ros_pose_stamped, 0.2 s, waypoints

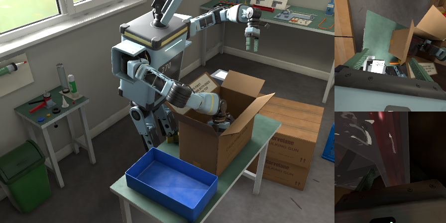R 482 -144 135, 24 -33 -91, 96 -9 28, 86. L 423 395 462, 22 -42 -88, -10 -91 41, 110. Base. Camera 1005 -1401 1293, -46 68 -57, 84 54 -3
right_pose: {position: {x: 0.4820, y: -0.1440, z: 0.1345}, orientation: {x: 0.738, y: 0.643, z: -0.017, w: 0.206}}
right_gripper: {position: 0.0862}
left_pose: {position: {x: 0.4232, y: 0.3947, z: 0.4617}, orientation: {x: 0.969, y: -0.023, z: 0.120, w: 0.215}}
left_gripper: {position: 0.1100}
base: {forward: 0.0000, left: 0.0000, turn_left: 0.000}

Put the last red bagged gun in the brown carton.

right_pose: {position: {x: 0.4782, y: -0.1393, z: 0.1476}, orientation: {x: 0.738, y: 0.642, z: -0.018, w: 0.205}}
right_gripper: {position: 0.0857}
left_pose: {position: {x: 0.4229, y: 0.3950, z: 0.4618}, orientation: {x: 0.969, y: -0.023, z: 0.120, w: 0.215}}
base: {forward: -0.0001, left: 0.0000, turn_left: 0.000}
